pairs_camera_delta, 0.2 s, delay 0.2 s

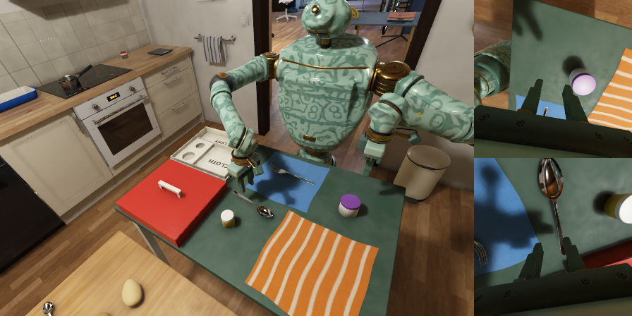R 34 97 838, 12 76 64, -69 53 -49, 35. L 417 34 749, 9 76 64, -54 58 -61, 35. Base. Camera 681, -10 -76 -64

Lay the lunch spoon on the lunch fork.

R: position x=+8 y=+34 z=-7 rotation rx=-0.6 ry=+0.4 rz=+1.2 | L: position x=+5 y=+3 z=-3 rotation rx=+0.0 ry=+0.1 rz=-0.2 | base forward=+0 left=+0 turn_left=+0.0
